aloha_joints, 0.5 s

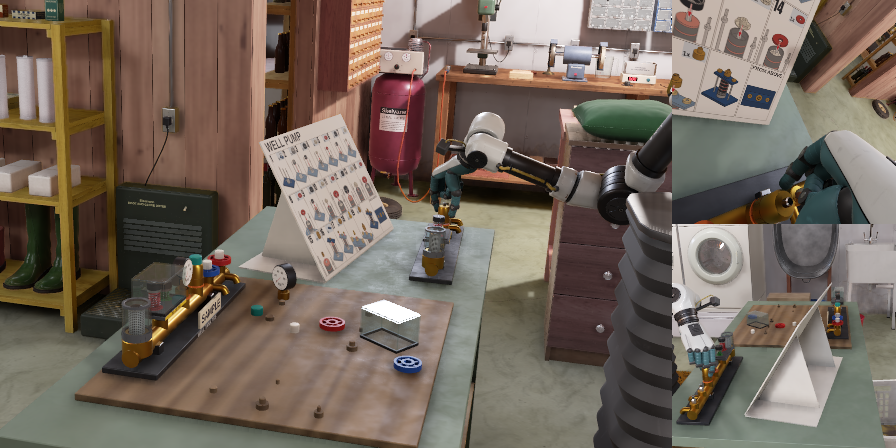R joints 16 27 93 0 -83 46, 487 -467 971, -1 -1 -100, 67 -74 0, 23, tips 14 21 124, 15 73 125, 7 44 74, -10 39 65, -22 39 59. Torso joints 446. Base. Camera 384 1463 1482, 17 -94 -28, -98 -19 4
[0.275, 0.476, 1.616, -0.002, -1.449, 0.804, 0.24, 0.014, 0.021, 0.124, 0.015, 0.073, 0.125, 0.007, 0.044, 0.074, -0.010, 0.039, 0.065, -0.022, 0.039, 0.059, 0.446, 0.000, 0.000, 0.000]

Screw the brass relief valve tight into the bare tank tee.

[0.196, 0.810, 1.605, 0.919, -1.156, -0.175, 0.23, 0.014, 0.020, 0.124, 0.015, 0.073, 0.125, 0.007, 0.044, 0.074, -0.010, 0.040, 0.066, -0.021, 0.039, 0.059, 0.446, 0.000, 0.000, 0.000]
